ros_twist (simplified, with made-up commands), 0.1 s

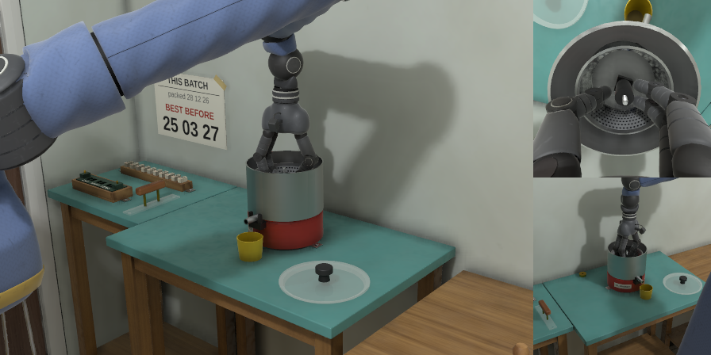R 794 -254 148, -1 2 -100, -13 99 2, 35, tips 0 -30 176, 15 28 178, -15 29 178. Camera -559 -1104 684, 79 53 -32, 55 -84 -3

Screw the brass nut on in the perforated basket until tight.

twist: {linear: {x: 0.005, y: 0.000, z: 0.155}, angular: {x: -0.01, y: -0.03, z: -0.05}}
gripper: {position: 0.046}
thumb: {thumb_x: 0.000, thumb_y: -0.039, thumb_z: 0.000}
index: {index_x: 0.000, index_y: 0.044, index_z: 0.000}
middle: {middle_x: 0.000, middle_y: 0.040, middle_z: 0.000}
